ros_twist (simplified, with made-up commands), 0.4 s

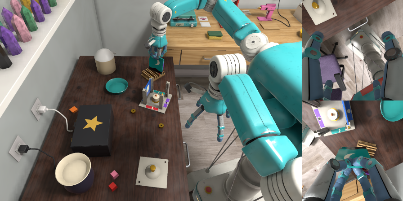R 381 -505 197, 3 -4 -100, -9 -99 4, 3, tips 0 -7 123, 8 0 122, 0 9 122, -9 0 123. L 349 -60 244, 0 0 -100, 0 -100 0, 126, tips 0 73 123, 73 0 123, 0 -73 123, -73 0 123. Camera 650 272 775, -20 -65 -73, -96 29 1

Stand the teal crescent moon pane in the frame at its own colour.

right_twist: {linear: {x: 0.002, y: 0.158, z: 0.057}, angular: {x: -0.06, y: -0.07, z: 0.47}}
right_gripper: {position: 0.000}
right_thumb: {thumb_x: 0.000, thumb_y: 0.000, thumb_z: 0.000}
right_index: {index_x: 0.000, index_y: 0.000, index_z: 0.000}
right_middle: {middle_x: 0.000, middle_y: 0.000, middle_z: 0.000}
right_ring: {ring_x: 0.000, ring_y: 0.000, ring_z: 0.000}
left_twist: {linear: {x: 0.000, y: 0.000, z: 0.000}, angular: {x: 0.00, y: 0.00, z: 0.00}}
left_gripper: {position: 0.126}
left_thumb: {thumb_x: 0.000, thumb_y: 0.000, thumb_z: 0.000}
left_index: {index_x: 0.000, index_y: 0.000, index_z: 0.000}
left_middle: {middle_x: 0.000, middle_y: 0.000, middle_z: 0.000}
left_ring: {ring_x: 0.000, ring_y: 0.000, ring_z: 0.000}
